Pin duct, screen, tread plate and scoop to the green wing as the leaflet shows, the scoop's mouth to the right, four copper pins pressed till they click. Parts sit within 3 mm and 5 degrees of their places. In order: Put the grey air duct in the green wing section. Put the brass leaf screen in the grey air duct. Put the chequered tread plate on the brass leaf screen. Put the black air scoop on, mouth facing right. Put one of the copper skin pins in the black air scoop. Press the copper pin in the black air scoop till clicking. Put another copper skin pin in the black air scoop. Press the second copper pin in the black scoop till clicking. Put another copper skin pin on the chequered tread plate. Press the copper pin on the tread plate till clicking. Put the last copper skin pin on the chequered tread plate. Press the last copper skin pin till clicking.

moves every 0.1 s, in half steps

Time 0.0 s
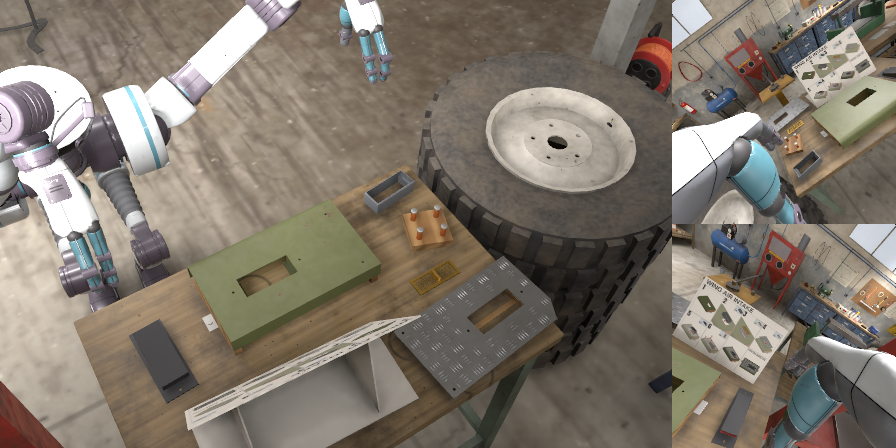C553 R395732408500600501546500411119t521486652i530630654m506630655e297753419 L510739544501600500453500588119t521514652i530370654m506370654e455765632

hold
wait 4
Re496496499 Le502500502
R500502500
Re494496497 Le501498504
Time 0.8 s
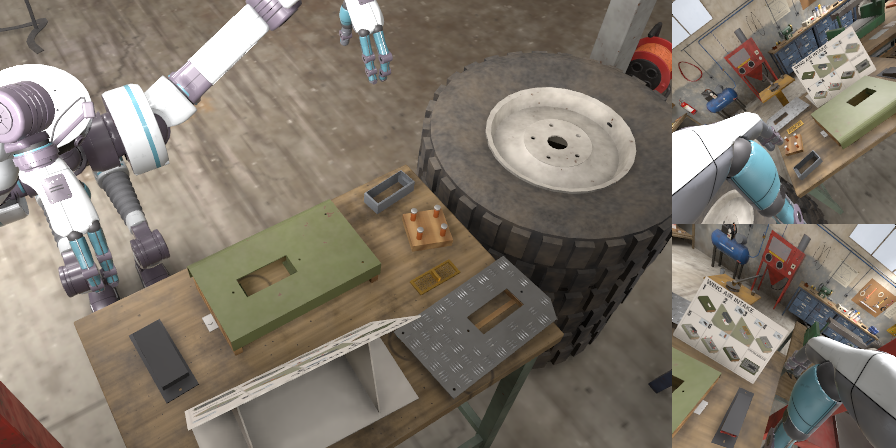C553 R395732408500600500546500411119t521486652i530630654m506630655e297753419 L510739544501600500453500588119t521514652i530370654m506370654e455765632

L500502500
Re496494498 Le503498504
hold
Re496494498 Le503498506
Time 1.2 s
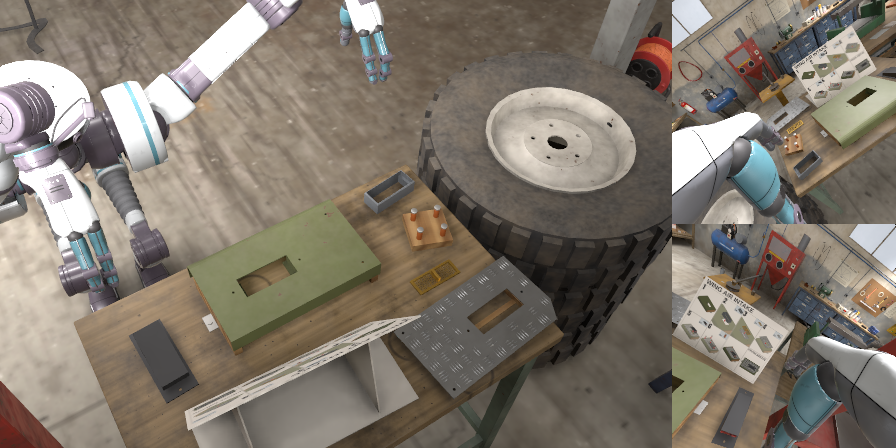C553 R395732408500600500546500411119t521486652i530630654m506630655e296752419 L510740544500600500453500588119t521514652i530370654m506370654e455764633

hold
Re494492497 Le503496506
Re494494497 Le505498507
Re492492497 Le505496507
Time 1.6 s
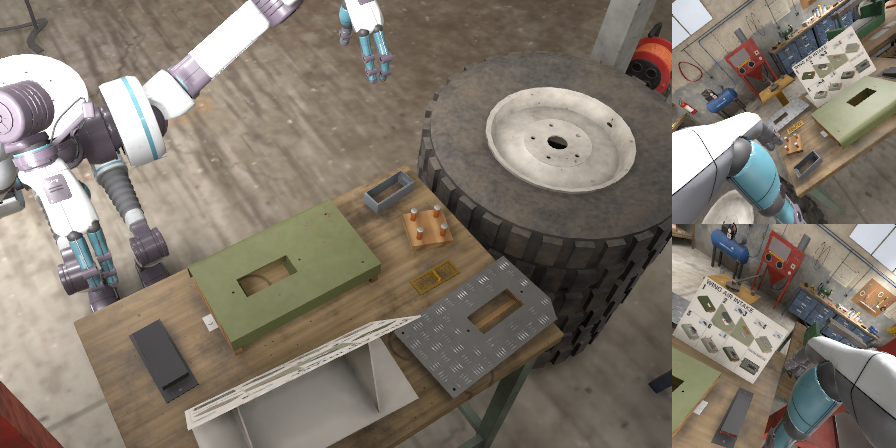C553 R395732408500600500546500411119t521486652i530630654m506630655e295751418 L510739544501600500453501588119t521514652i530370654m506370654e456764635

Re494494497 Le505498507
Re494492497 Le505498507
Re494492497 Le505498507
R500502500e492492497 Le505498507
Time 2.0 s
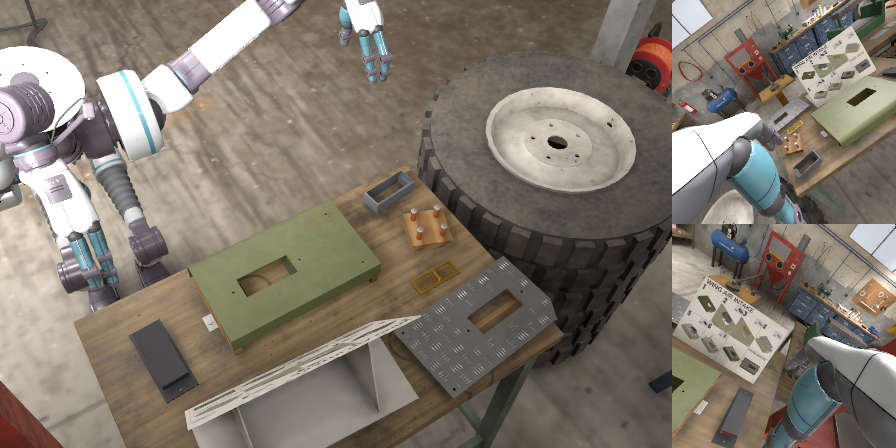C553 R395732408500600500546500411119t521486652i530630654m506630655e294749418 L510739544501600500453501588119t521514652i530370654m506370654e457763636

Re492492497 Le505498507
Re492490497 Le505498507
Re492490497 Le507498507
Re490488497 Le507498507
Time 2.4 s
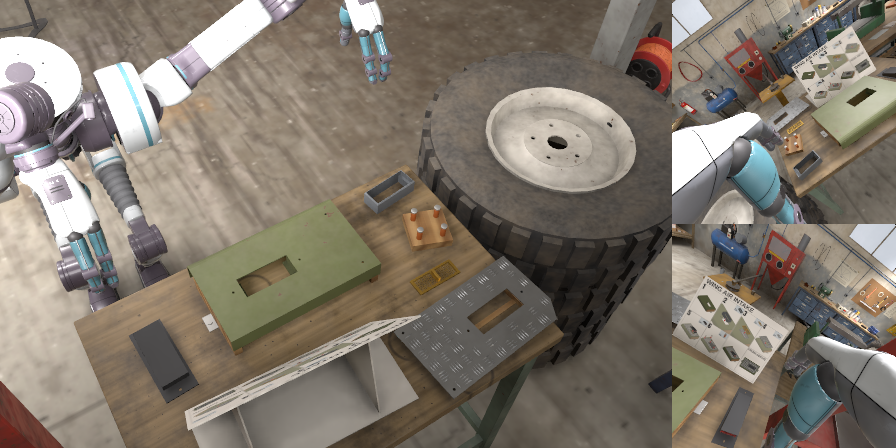C553 R395732408500600500546500411119t521486652i530630654m506630655e292747417 L510739544501600500453500588119t521514652i530370654m506370654e458763637

Re490488497 L500502500e507498507
Re492490499 Le507498505
Re492488499 Le507500505
Re490488499 Le507500505
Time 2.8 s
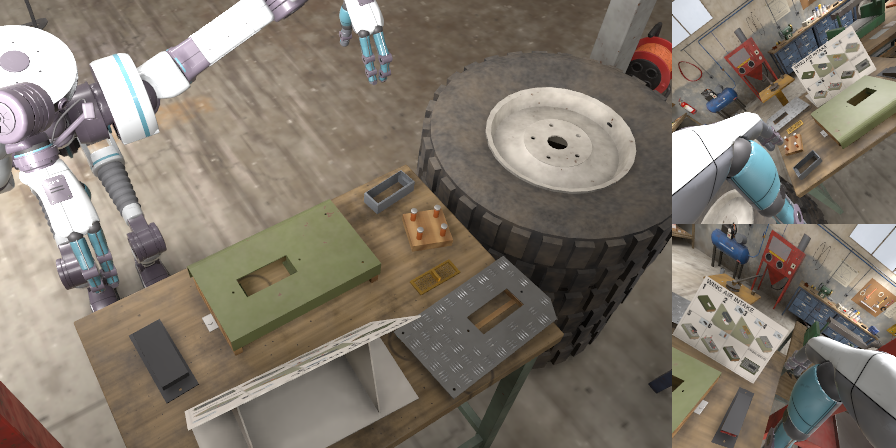C553 R395732408500600500546500411119t521486652i530630654m506630655e290745417 L510740544500600500453500588119t521514652i530370654m506370654e460763639

R500500500e490488499 Le508500503
Re490488499 Le510502503
Re490488499 Le510502501
Re490486499 Le510504501
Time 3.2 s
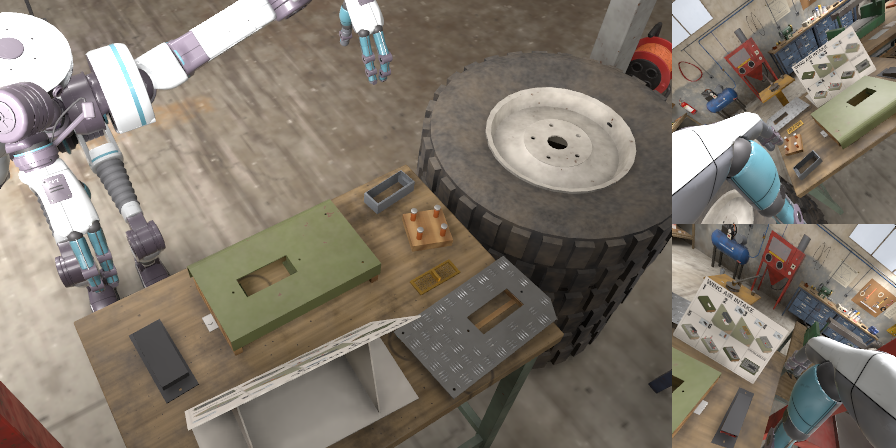C553 R395732408500600500546500411119t521486652i530630654m506630655e288742417 L510740544500600500453500588119t521514652i530370654m506370654e462763639

Re490488499 Le510506499
Re490486499 Le510504497
Re490488499 L500500500e508504499
Re490486501 Le506500503
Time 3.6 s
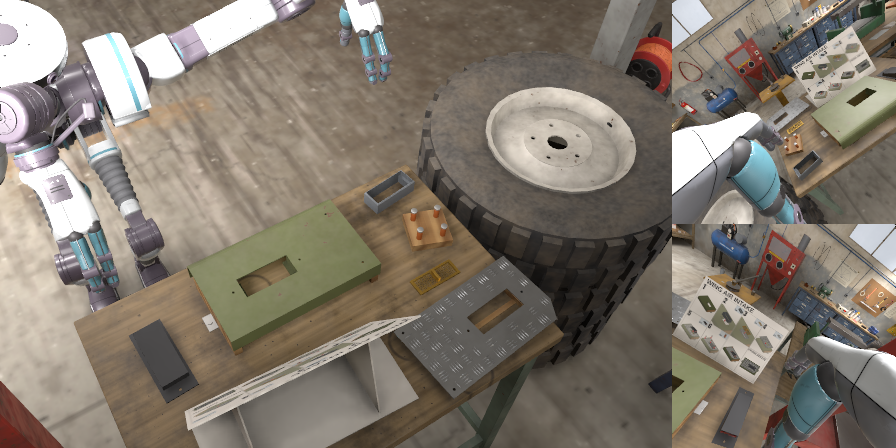C553 R395732408501600500546500411119t521486652i530630654m506630655e286739417 L510740544500600500453501588119t521514652i530370654m506370654e464764639

Re490486499 L498500500e501492506
Re490486501 L498498500e494480515
Re490486501 Le487472523
Re492488501 L500500500e485470524
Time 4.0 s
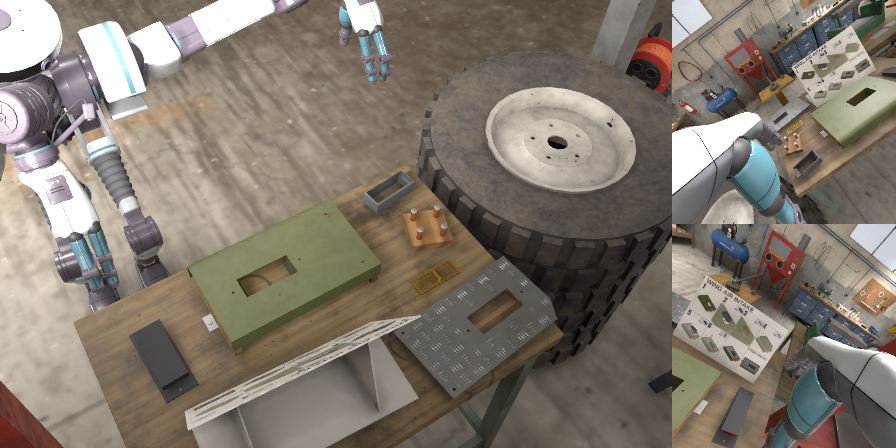C553 R395732408500600500546500411119t521486652i530630654m506630655e284736417 L510739544500600500453500588119t521514652i530370654m506370654e463761642

Re492486501 Le483466526
Re492488501 Le483466526
R500500502e492486501 Le483466524
Re492488501 Le485468522
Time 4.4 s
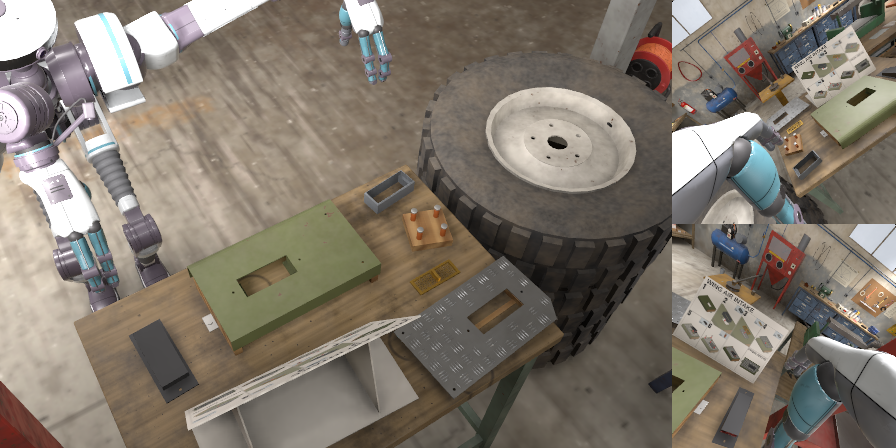C553 R395732408500600500546500411119t521486652i530630654m506630655e282733417 L510740544500600500453500588119t521514652i530370654m506370654e459754647

Re492488501 Le487470521
Re492486501 L500500500e487470521
Re492488501 Le488472519
Re492488501 Le488472517
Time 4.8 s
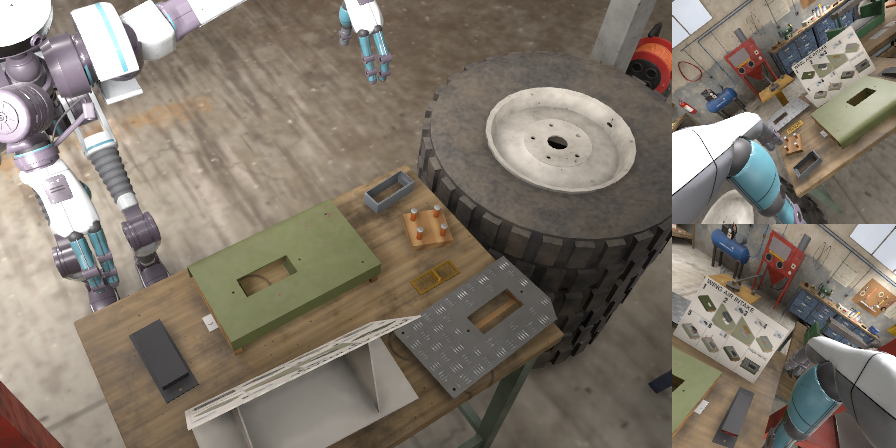C553 R395732408500600500546500411119t521486652i530630654m506630655e280730417 L510740544500600500453500588119t521514652i530370654m506370654e457747651

Re494488501 Le490474515
R500498500e494488501 Le490476515
Re494488501 Le490476515
Re494490501 Le490478513
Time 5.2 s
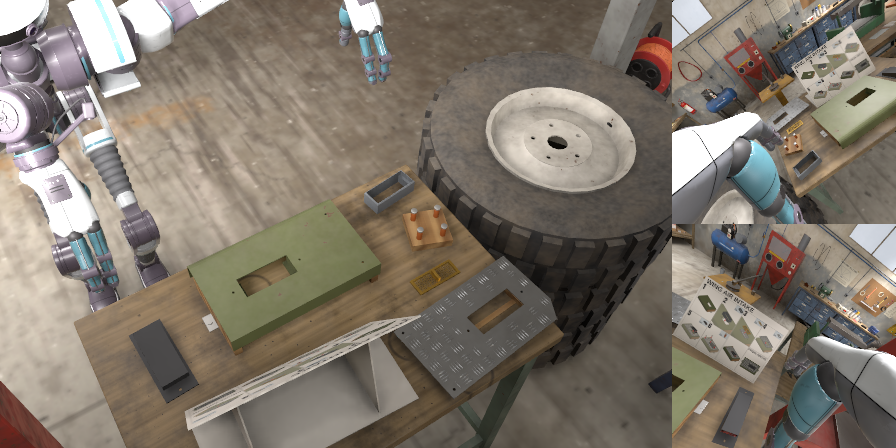C553 R395732408501600500546500411119t521486652i530630654m506630655e279728417 L510740544501600500453500588119t521514652i530370654m506370654e455742654

Re494490501 Le492478513
Re494490499 Le493480511
Re494488501 L500498500e493478511
Re494492499 Le493482509
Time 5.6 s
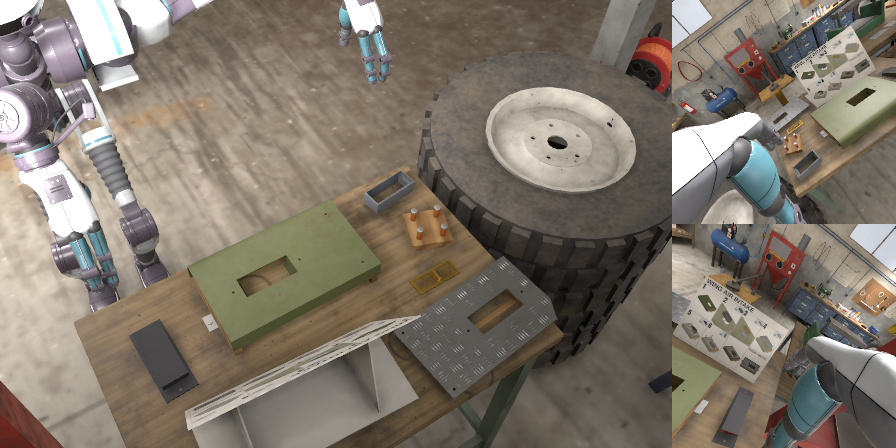C553 R395732408500600500546500411119t521486652i530630654m506630655e278725417 L510740544501600500453500588119t521514652i530370654m506370654e453738656

Re494490501 Le493482509
Re496492499 Le493482509
Re496492499 Le495484507
Re496492499 Le495486507
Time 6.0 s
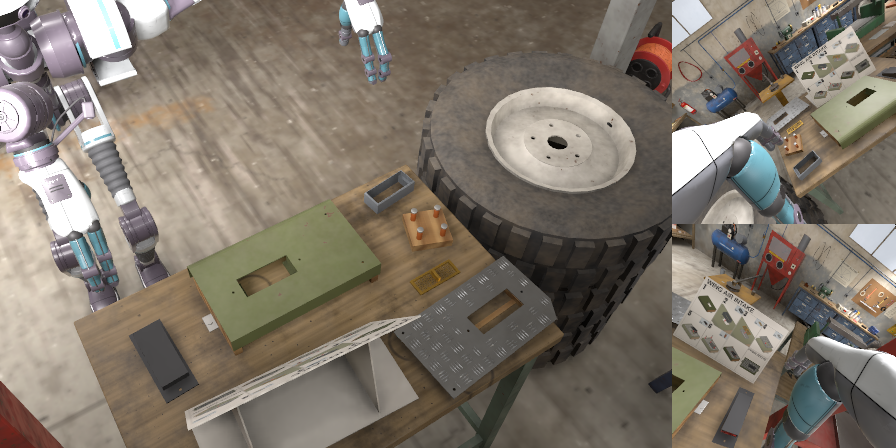C553 R395732408501600500546500411119t521486652i530630654m506630655e277723417 L510739544501600500453500588119t521514652i530370654m506370654e452734658

Re496494499 Le495488505
Re496492499 Le495488505
Re496492499 Le497488506
hold
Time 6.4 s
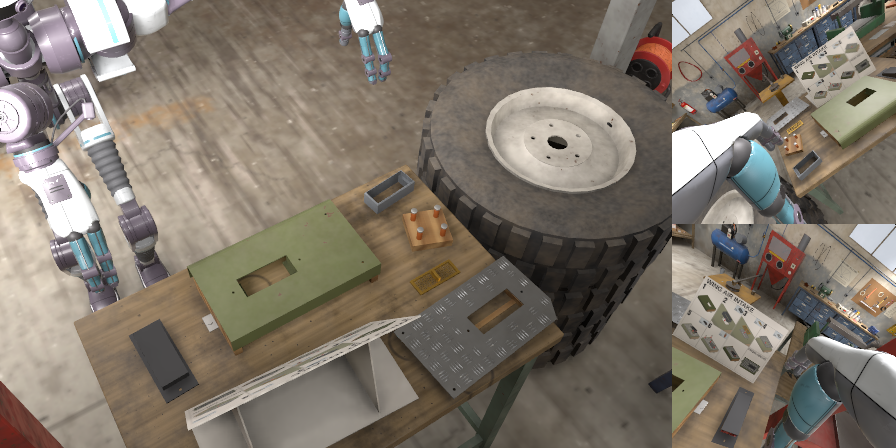C553 R395732408501600500546500411119t521486652i530630654m506630655e276722417 L510739544501600500453500588119t521514652i530370654m506370654e451731659

Le495488505
hold
Re498492502 Le498492504
hold
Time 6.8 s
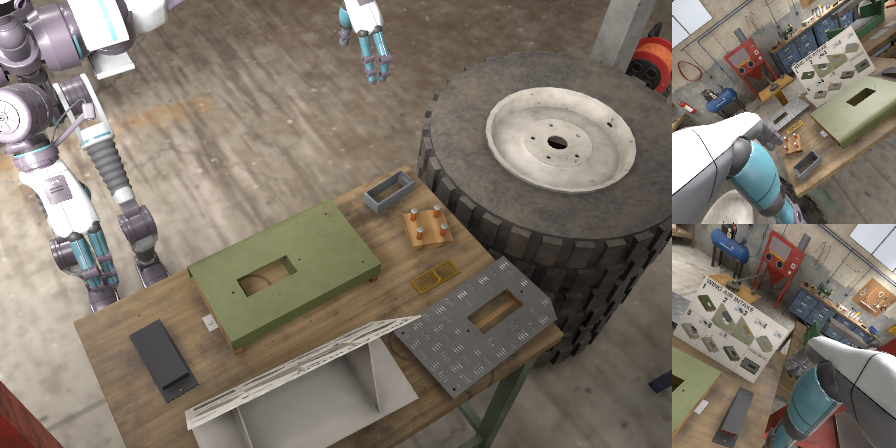C553 R395732408500600500546500411119t521486652i530630654m506630655e276721417 L510739544501600500453500588119t521514652i530370654m506370654e451729660

R500496502 L500498502
Re498498500 Le498494504
L500498500
hold
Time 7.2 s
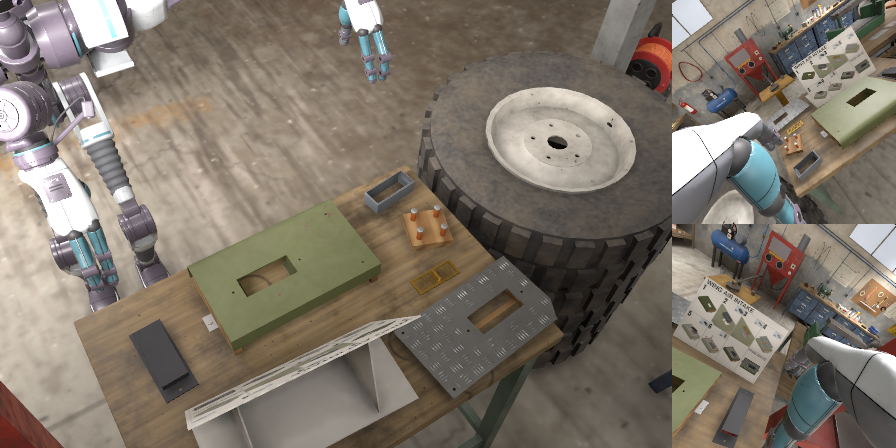C553 R395732408501600500546500411119t521486652i530630654m506630655e276720417 L510739544501600500453500588119t521514652i530370654m506370654e450728660

hold
R500500500
hold
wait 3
B500502499
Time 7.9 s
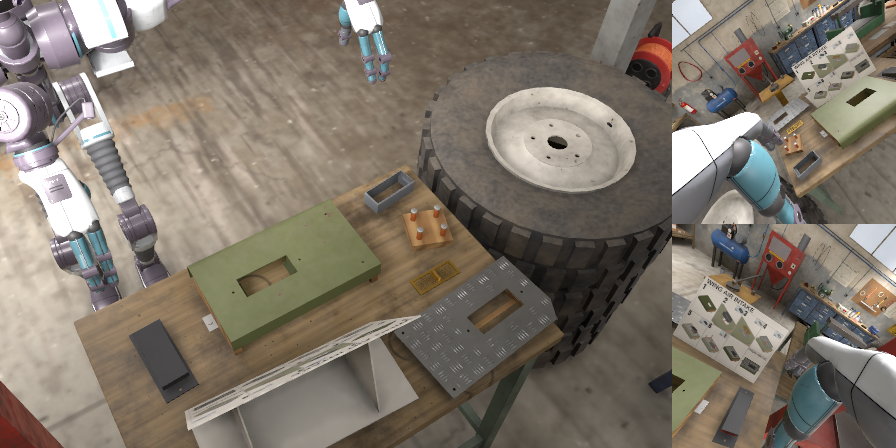C553 R395732408501600500546500411119t521486652i530630654m506630655e275721417 L510739544501600500453500588119t521514652i530370654m506370654e451728660

B500505498
B500507496
B499508495
B499510494
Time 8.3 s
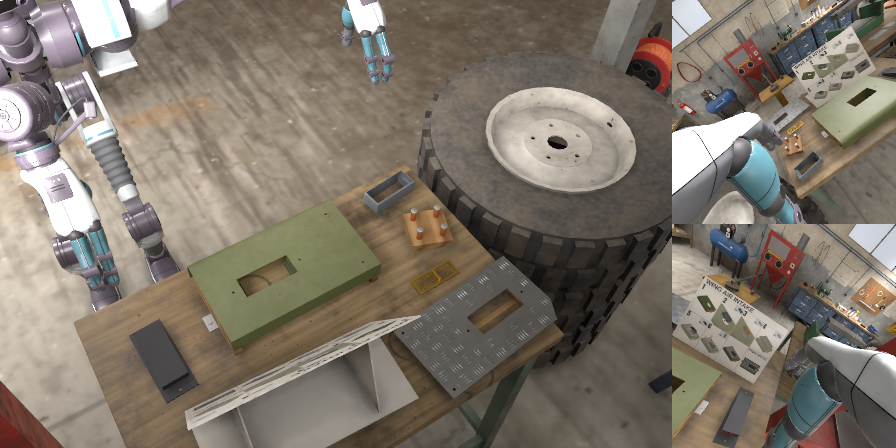C553 R395732408501600500545500411119t521486652i530630654m506630655e276721419 L512739543501600500454500589119t521514652i530370654m506370654e454728660

B499512493
B499515492
B499517491
B499518490
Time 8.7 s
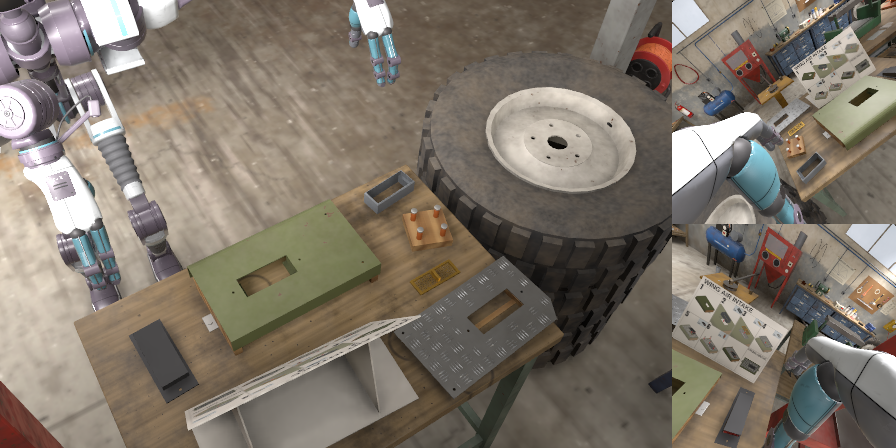C553 R396732409501600500543500410119t521486652i530630654m506630655e278721423 L516739541501600500456500590119t521514652i530370654m506370654e461728660

B499520489
B499522489
B499523488
B499525486
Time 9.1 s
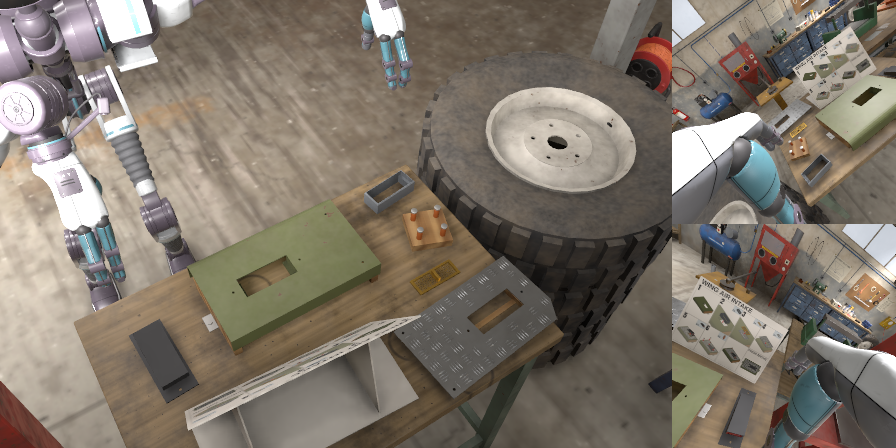C553 R399732411501600500540500408119t521486652i530630654m506630655e280721428 L523739539501600500459500591119t521514652i530370654m506370654e471728659

B498527485
B498528484
B499529484
B499531483
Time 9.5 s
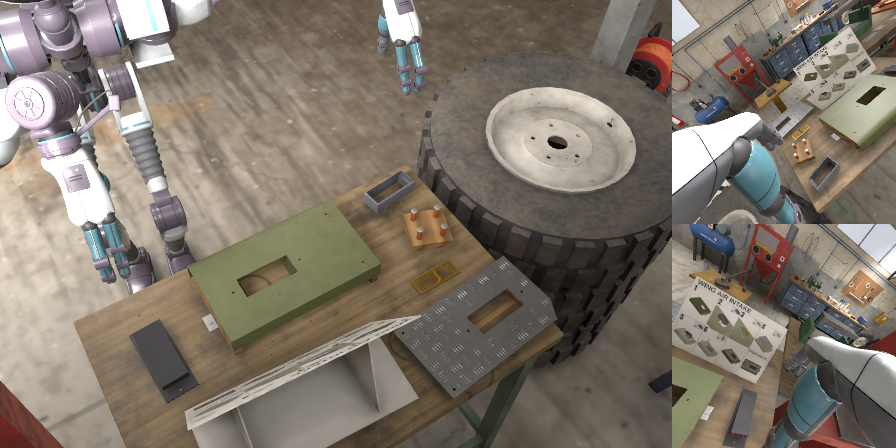C553 R401732413501600500536500407119t521486652i530630654m506630655e283721436 L531739535501600500463500593119t521514652i530370654m506370654e485728657

R500500498 B498533482
B498534481
B498535481
B498536481
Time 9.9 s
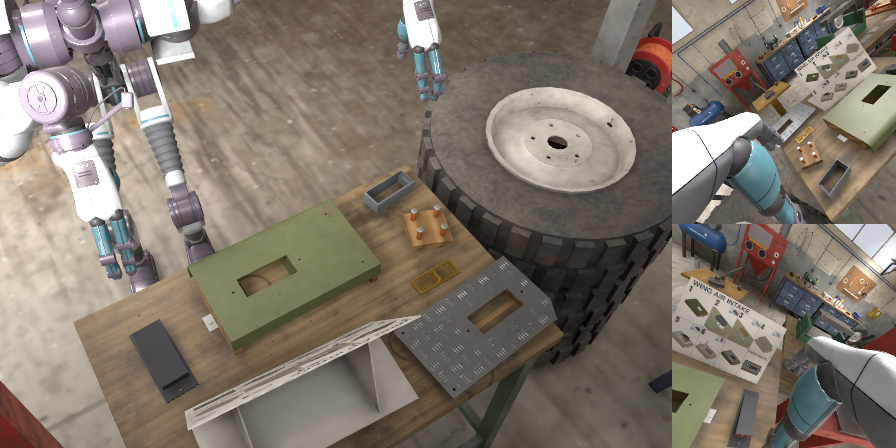C553 R404732415501600500530500405119t521486652i530630654m506630655e288720444 L541739529501600500468500595119t521514652i530370654m506370654e502728654

B498536480
B499537479
B499539479
B498540479
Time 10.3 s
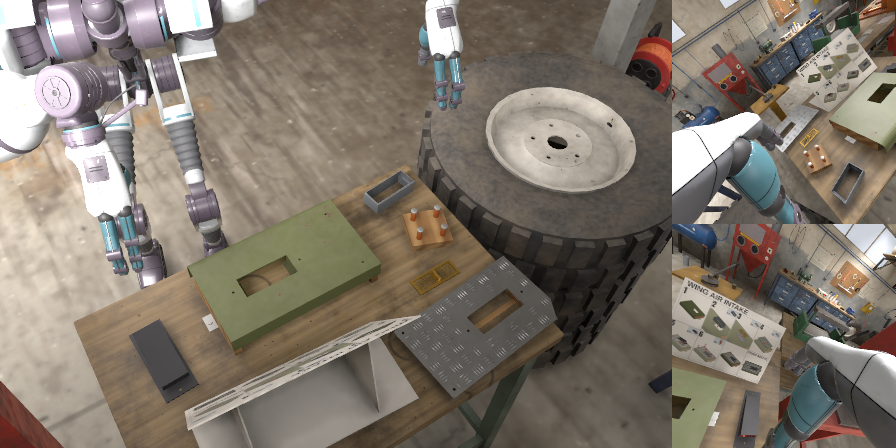C553 R408732417501600500524500403119t521486652i530630654m506630655e294720453 L551739523501600500474500597119t521514652i530370654m506370654e520728650

B498540478
B498540478
B498540478
B498541478
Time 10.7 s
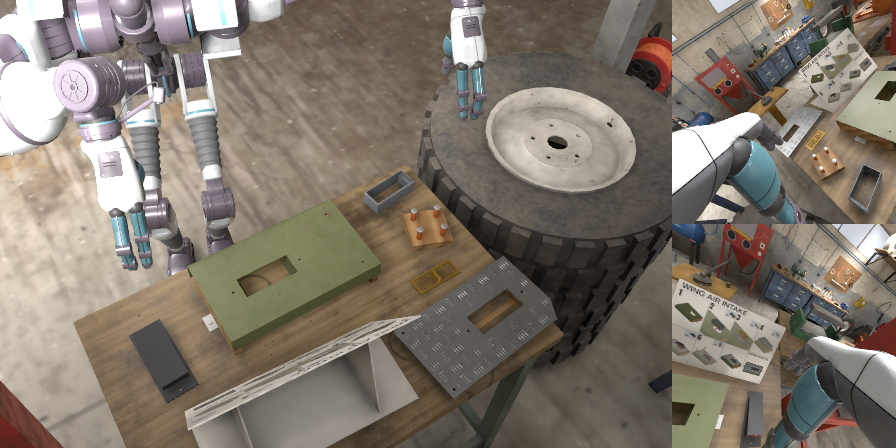C553 R412732419501600500518500402119t521486652i530630654m506630655e301720463 L562739515501600500480500598119t521514652i530370654m506370654e539728644

B498541477
B498541477
B498541477
B498541478
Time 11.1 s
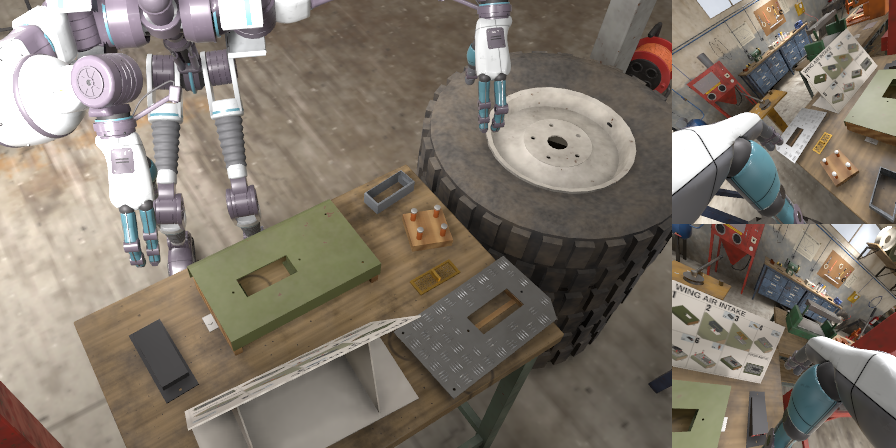C553 R416732421501600500511500401119t521486652i530630654m506630655e308720472 L573739507501600500487500599119t521514652i530370654m506370654e559728636

B498541478
B498541478
B499541478
B499540478
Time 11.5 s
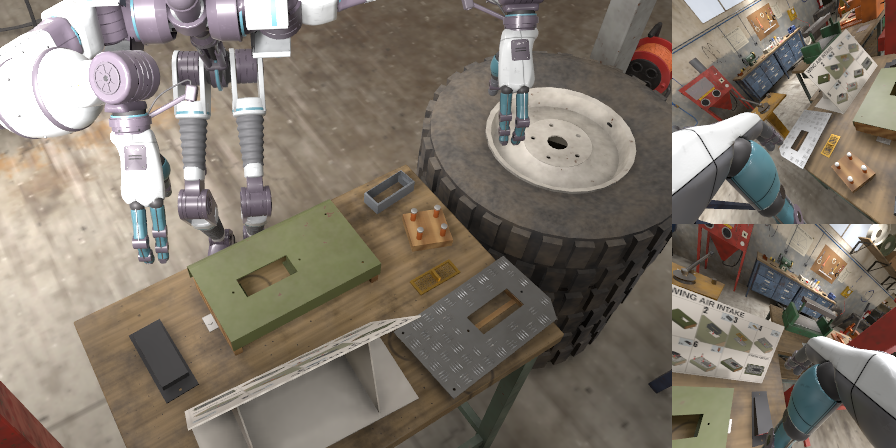C553 R421732422501600500505500400119t521486652i530630654m506630655e317720481 L583739498501600500494500600119t521514652i530370654m506370654e577728628

B498539478
B498538479
B498537480
B498536480
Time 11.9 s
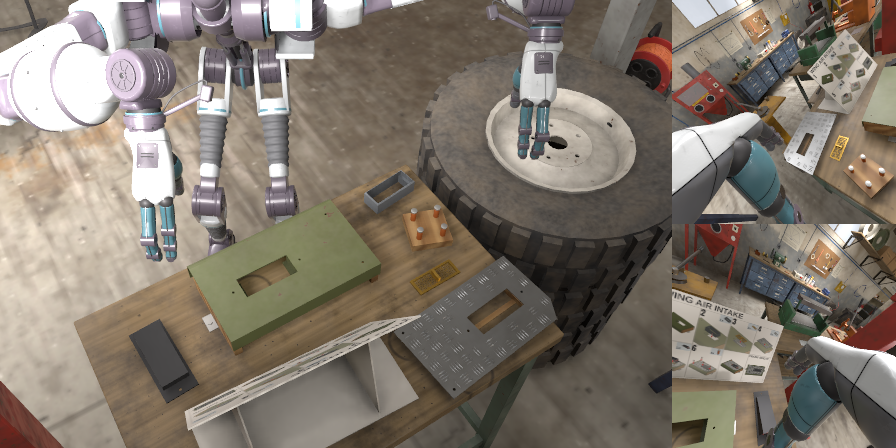C553 R425732423501600500498500400119t521486652i530630654m506630655e325720488 L591739488501600500500500600119t521514652i530370654m506370654e594728619

B498536480
B498535481
B499533482
B499532483
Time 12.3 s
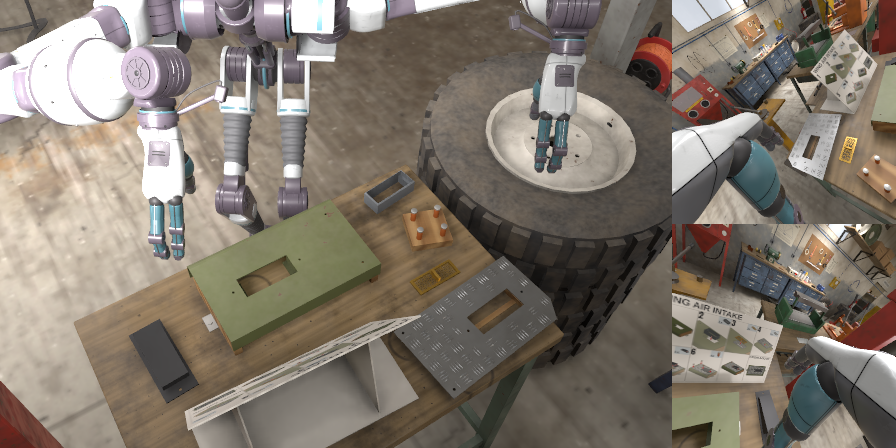C553 R429732424500600500492500400119t521486652i530630654m506630655e332721495 L599739479500600500506500600119t521514652i530370654m506370654e609728609

B498531483
B498529484
B499528484
B499526486
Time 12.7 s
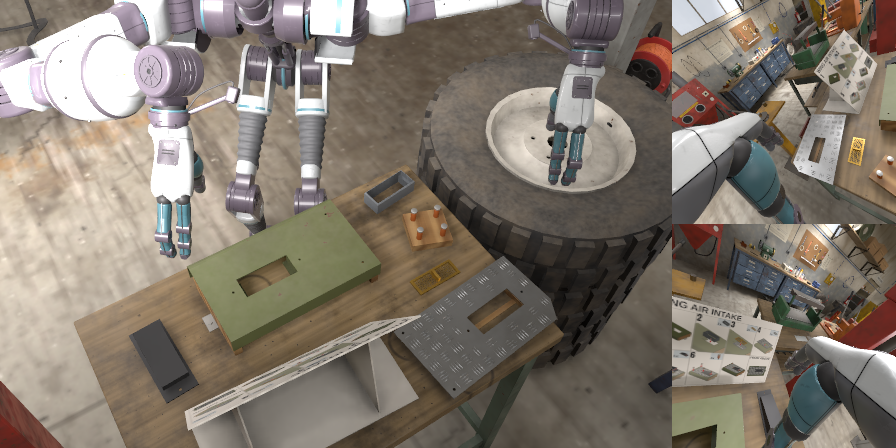C553 R433731425500600500488500401119t521486652i530630654m506630655e339720500 L605739471500600500511500599119t521514652i530370654m506370654e621728601

B499525486
B499523487
B499521488
B498519490
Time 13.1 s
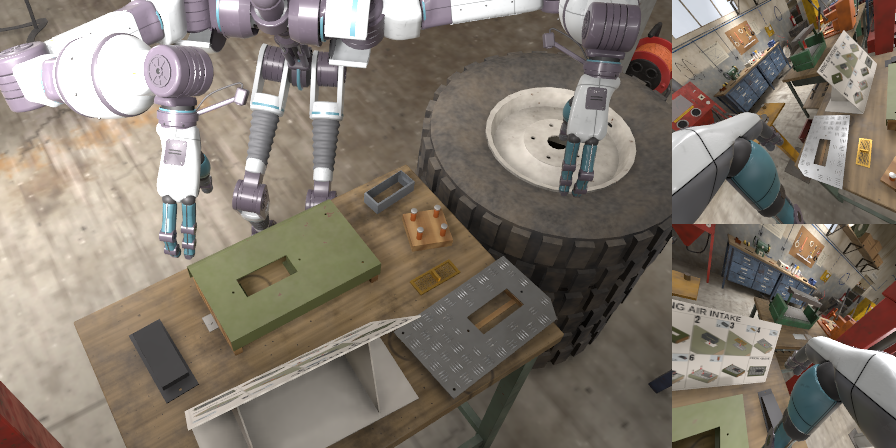C553 R435732425500600500484500401119t521486652i530630654m506630655e345720504 L609739465500600500515500599119t521514652i530370654m506370654e631728593

B498518491
B499516491
B500514492
B500512494
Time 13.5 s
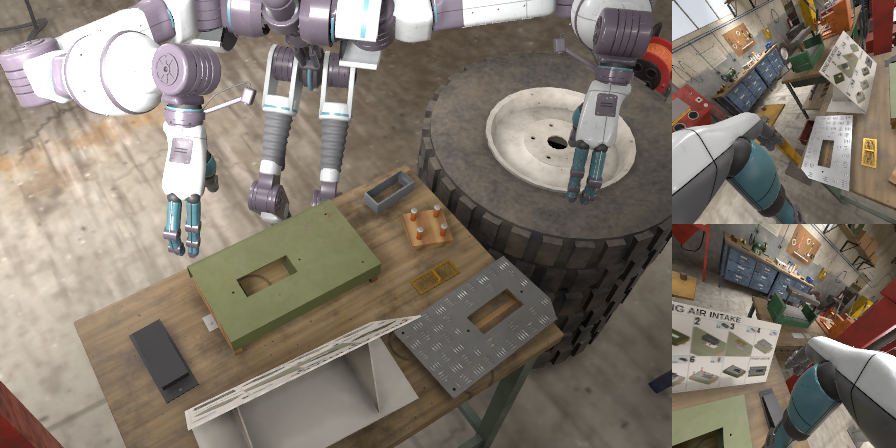C553 R437731425500600500481500402119t521486652i530630654m506630655e349720506 L612739460500600500517500598119t521514652i530370654m506370654e637728588

B499510495
B499507496
B500505497
B500504498
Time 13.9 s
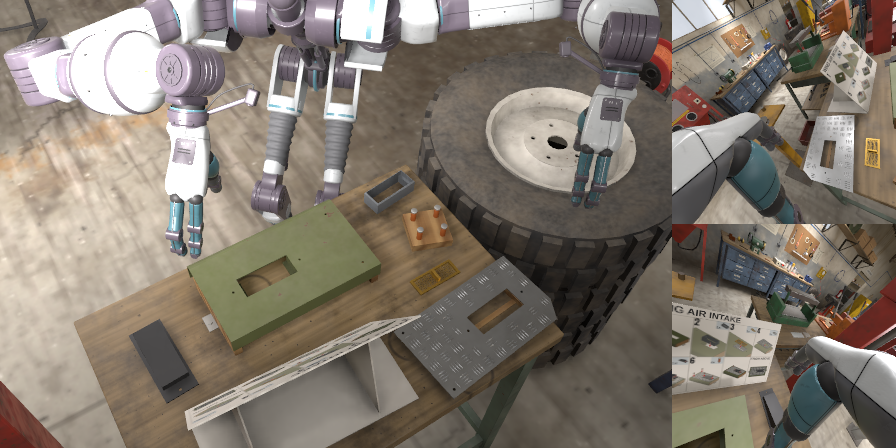C553 R438731425500600500480500402119t521486652i530630654m506630655e351720507 L613739458500600500519500598119t521514652i530370654m506370654e640728586

hold
hold
hold
hold
